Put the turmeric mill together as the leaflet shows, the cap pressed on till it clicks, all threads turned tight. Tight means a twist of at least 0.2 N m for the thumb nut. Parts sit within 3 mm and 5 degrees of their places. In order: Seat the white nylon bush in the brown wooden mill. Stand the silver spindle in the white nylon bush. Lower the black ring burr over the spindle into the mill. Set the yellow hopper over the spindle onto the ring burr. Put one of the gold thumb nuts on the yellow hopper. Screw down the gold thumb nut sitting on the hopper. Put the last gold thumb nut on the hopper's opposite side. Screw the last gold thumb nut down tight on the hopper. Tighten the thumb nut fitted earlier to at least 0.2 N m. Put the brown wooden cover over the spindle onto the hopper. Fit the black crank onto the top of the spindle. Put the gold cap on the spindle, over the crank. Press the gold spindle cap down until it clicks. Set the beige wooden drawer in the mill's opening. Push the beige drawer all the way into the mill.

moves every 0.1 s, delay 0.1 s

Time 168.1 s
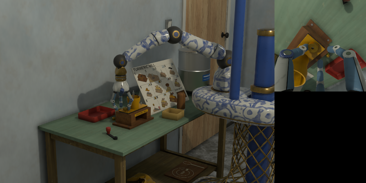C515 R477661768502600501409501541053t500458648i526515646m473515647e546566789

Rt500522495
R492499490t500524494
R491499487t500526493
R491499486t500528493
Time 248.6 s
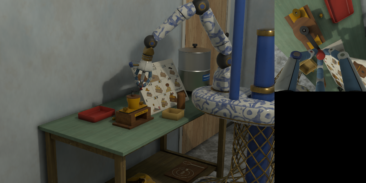C515 R504637793480598508508493599018t500484645i514510646m485509646e582528793

hold
R500501500
Ri473479479m531480475
hold
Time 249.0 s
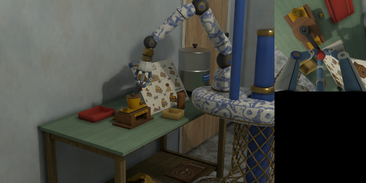C515 R504637793480598509508492599018t500484645i514510646m484509646e581528792

hold
R499498500
R500495500
R500491500
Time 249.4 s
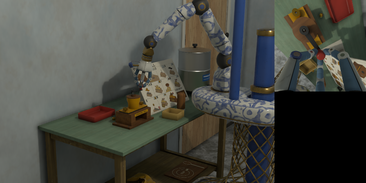C515 R503637793480598509508492599018t500484645i514510646m484509646e581528792

R500488499
R502488496502502499500
R504491492504503498500
R505494489505504497500
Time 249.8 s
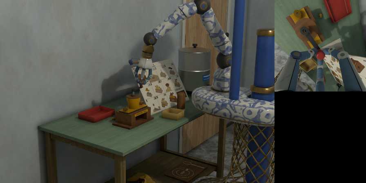C515 R504632792482598512510490599018t500483645i515509646m485509646e583527792

R505497489505505497500
R504499491504504497500
R503500494503503498500
R502500497
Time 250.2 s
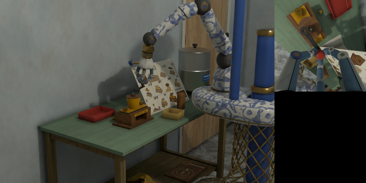C515 R506631787487597519515483597018t500483645i515509646m485509646e583528788

R501500499
hold
hold
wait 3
R498499502500498499500
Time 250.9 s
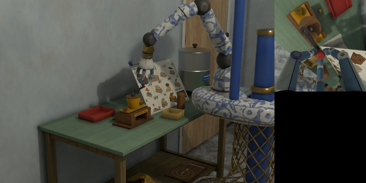C515 R506631787487597520516482597018t500483645i515509646m485509646e583528787

R495497505501495499500
R491496509501492499500
R489495511501491499500
R491496509501492499500
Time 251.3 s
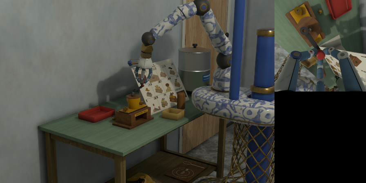C515 R504630789487597520509481598018t500483645i515509646m485509646e582528788

R493498506501494499500
R497502503500496499500
R499505501500499500500
R500505500
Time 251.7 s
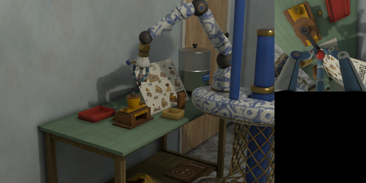C515 R501630792487597520499480598018t500483645i515509646m485509646e580529789

R500504499
R500504500
R500503501
R501502502
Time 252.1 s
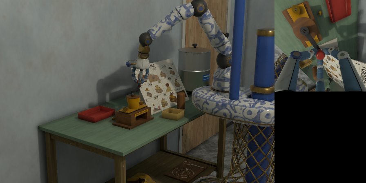C515 R501632792487597520499480598018t500483645i515509646m485509646e579530789

R502501502
R502500503
R501501503
R501504503497500501500
